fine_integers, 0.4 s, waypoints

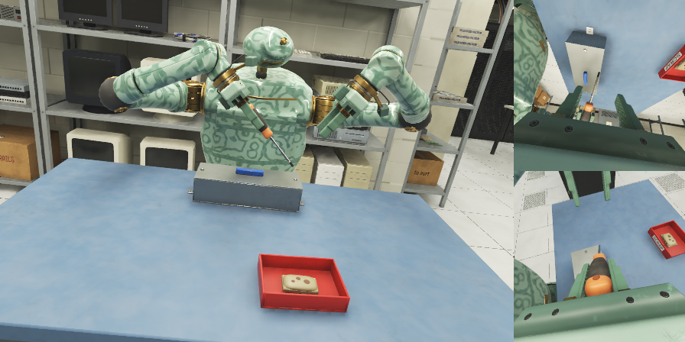R 459 2 240, 12 70 -70, 99 -9 8, 31. L 485 168 249, -5 -55 -83, 100 -7 -1, 60. Base. Camera 1376 -26 463, -93 4 -36, 0 99 12
45914,202,24012,-18462,-17383,-8436,3145,48512,16805,24856,19612,18280,-6029,5964,0,0,0

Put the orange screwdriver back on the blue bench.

46590,-2529,23670,-16144,-17638,-9860,16,47267,7661,27424,18397,16810,-7814,5964,-9,-5,1
